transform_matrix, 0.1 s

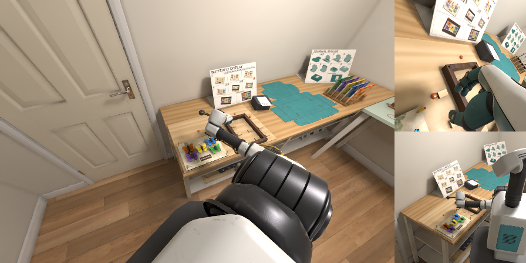R 352 -606 100, -3 -14 -99, 24 -96 12, 34, tips 15 22 124, 23 71 125, 6 71 125, -10 40 66, -22 39 59. Base. Head -46 49. Camera 45 -62 739, 46 -47 -75, -72 -70 0
matrix: 0.970 0.239 -0.035 0.352 0.233 -0.963 -0.136 -0.606 -0.066 0.124 -0.990 0.100; gripper: 0.034; thumb: 0.015 0.022 0.124; index: 0.023 0.071 0.125; middle: 0.006 0.071 0.125; ring: -0.010 0.040 0.066; little: -0.022 0.039 0.059
base: 0.000 0.000 0.000
head: -0.800 0.849

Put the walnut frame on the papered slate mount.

matrix: 0.998 0.008 -0.070 0.336 -0.006 -0.979 -0.202 -0.632 -0.070 0.202 -0.977 0.102; gripper: 0.033; thumb: 0.015 0.022 0.125
